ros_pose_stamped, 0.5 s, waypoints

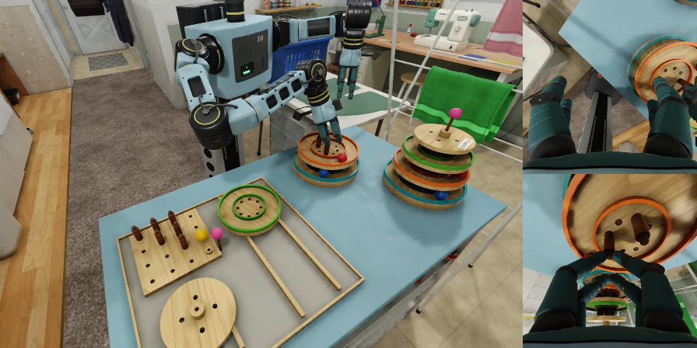R 489 -68 137, 37 18 -91, -44 90 0, 6, tips 18 -12 131, 19 10 131, -19 9 129, -19 -7 129. L 426 137 223, 0 0 -100, 41 -91 0, 112, tips 19 66 131, 19 -66 131, -19 -66 131, -19 66 131. Base. Camera 728 -740 555, -48 61 -63, 80 60 -3
right_pose: {position: {x: 0.4893, y: -0.0683, z: 0.1371}, orientation: {x: -0.219, y: 0.953, z: 0.049, w: 0.205}}
right_gripper: {position: 0.0059}
right_thumb: {thumb_x: 0.0182, thumb_y: -0.0117, thumb_z: 0.1312}
right_index: {index_x: 0.0186, index_y: 0.0104, index_z: 0.1311}
right_middle: {middle_x: -0.0186, middle_y: 0.0089, middle_z: 0.1294}
right_ring: {ring_x: -0.0186, ring_y: -0.0065, ring_z: 0.1295}
left_pose: {position: {x: 0.4255, y: 0.1367, z: 0.2234}, orientation: {x: -0.978, y: -0.208, z: 0.000, w: 0.001}}
left_gripper: {position: 0.1117}
left_thumb: {thumb_x: 0.0186, thumb_y: 0.0661, thumb_z: 0.1310}
left_index: {index_x: 0.0186, index_y: -0.0661, index_z: 0.1310}
left_middle: {middle_x: -0.0186, middle_y: -0.0661, middle_z: 0.1310}
left_ring: {ring_x: -0.0186, ring_y: 0.0661, ring_z: 0.1310}
base: {forward: 0.0000, left: 0.0000, turn_left: 0.000}

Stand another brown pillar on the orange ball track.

right_pose: {position: {x: 0.4797, y: -0.1019, z: 0.1751}, orientation: {x: -0.198, y: 0.957, z: 0.044, w: 0.206}}
right_gripper: {position: 0.0203}
right_thumb: {thumb_x: 0.0182, thumb_y: -0.0178, thumb_z: 0.1311}
right_index: {index_x: 0.0186, index_y: 0.0185, index_z: 0.1311}
right_middle: {middle_x: -0.0186, middle_y: 0.0172, middle_z: 0.1306}
right_ring: {ring_x: -0.0186, ring_y: -0.0171, ring_z: 0.1305}
left_pose: {position: {x: 0.4256, y: 0.1367, z: 0.2232}, orientation: {x: -0.978, y: -0.208, z: 0.000, w: 0.001}}
